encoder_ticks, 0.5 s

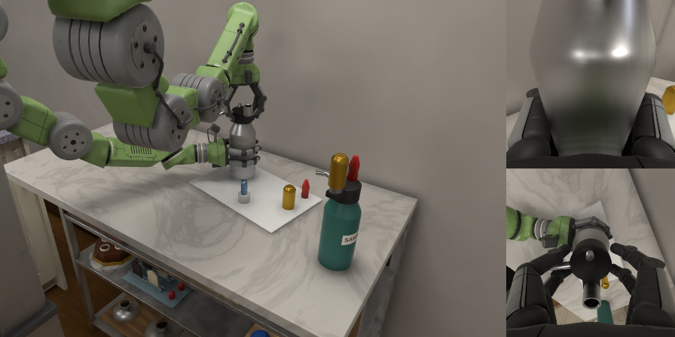R joints -14 29 44 46 104 165 153, 607 -69 1131, 0 0 -100, 82 -57 0, 58, tips 19 -37 146, 18 37 146, -18 37 146, -18 -37 146. L joints -17 -2 39 34 131 -41 -25, 636 -101 1010, 68 -73 0, -73 -68 0, 30, tips 19 27 144, 18 -19 143, -18 -20 143, -18 19 143. Torso joints 845. Base. Camera -293 -674 1556, 74 46 -49, 54 -84 2
1890,2381,2547,2566,3235,3929,3789,58,19,-37,146,18,37,146,-18,37,146,-18,-37,146,1857,2026,2486,2430,3540,1579,1761,30,19,27,144,18,-19,143,-18,-20,143,-18,19,143,845,0,0,2048

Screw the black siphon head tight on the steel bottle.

1890,2381,2668,2445,3234,3930,3769,58,19,-37,146,18,37,146,-18,37,146,-18,-37,146,1858,2023,2487,2433,3542,1578,1761,15,19,-2,130,17,9,132,-19,9,132,-17,-9,132,845,0,0,2048
